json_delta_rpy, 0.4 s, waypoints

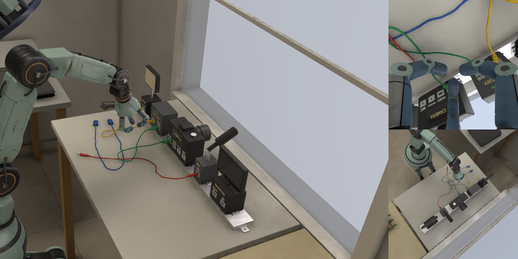R 487 182 96, 33 12 -94, 79 52 34, 22, tips 0 -19 133, 16 10 132, -17 10 133. Base. Camera 25 -1316 1071, 37 77 -53, 92 -37 10

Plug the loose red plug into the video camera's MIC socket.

{"arm": {"position": {"x": -37.6, "y": -4.8, "z": -1.3}, "rotation": {"roll": -3.3, "pitch": 2.0, "yaw": 24.6}, "thumb": {"thumb_x": 0.0, "thumb_y": 0.1, "thumb_z": 0.0}, "index": {"index_x": -0.1, "index_y": -0.2, "index_z": 0.0}, "middle": {"middle_x": -0.1, "middle_y": 0.3, "middle_z": 0.0}}}
